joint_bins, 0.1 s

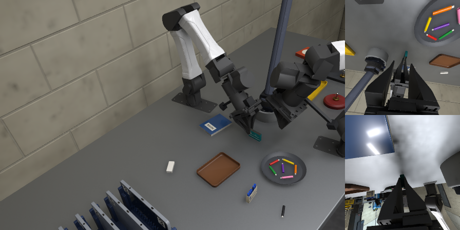R joints 75 -14 148 6 89 -2, 135 -11 20, 15 63 -76, -97 22 0, 9. L joints 54 -30 129 60 68 -44, 144 121 114, -12 -48 -87, 98 -22 -1, 40. Camera 909 357 792, -57 -54 -62, -59 79 -14

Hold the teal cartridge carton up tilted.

128 128 128 128 128 128 24 128 128 128 128 128 128 134
